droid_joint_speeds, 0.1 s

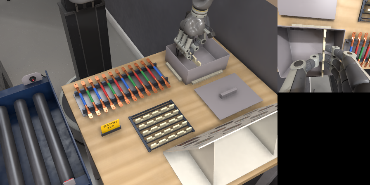R joints -44 42 -15 105 -3 44 105, 516 259 939, 0 -9 -100, -2 -100 9, 0, tips 0 -14 175, 30 10 178, 0 10 178, -30 10 178. Torso joints 862. Base. Camera 1222 -352 1714, -58 30 -75, 47 88 -1

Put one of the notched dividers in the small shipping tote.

[0.02, 0.09, 0.02, -0.02, 0.04, -0.08, 0.02, 1.00, 0.000, 0.000, 0.000, 0.000, 0.000, 0.000, 0.000, 0.000, 0.000, 0.000, 0.000, 0.000, -0.001, 0.000, 0.000, 0.00]
